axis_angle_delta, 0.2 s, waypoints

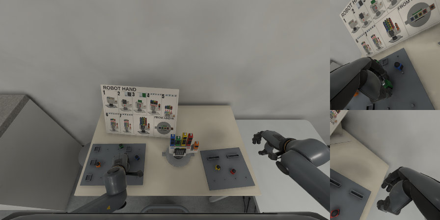R 392 -424 177, -1 0 -100, 100 -1 -1, 33, tips 17 22 124, 26 71 125, 6 72 124, -13 40 67. L 350 196 33, 0 0 -100, -95 -31 0, 21, tips 17 -28 124, 25 -66 125, 6 -65 125, -13 -40 67. Base. Head 0 53. Camera 125 0 800, 61 0 -79, 0 -100 0

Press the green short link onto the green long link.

right position: 0.0 0.0 0.0; gripper: 3.3; thumb: 0.0 0.0 0.0; index: 0.0 -0.1 0.0; middle: 0.0 -0.1 0.0; ring: 0.0 0.0 0.0
left position: 0.0 0.0 0.0; gripper: 0.5; thumb: 0.1 -0.8 -0.2; index: 0.0 0.3 -0.1; middle: 0.0 0.3 -0.2; ring: 0.0 0.0 -0.3
base: 0.0 0.0 0.0
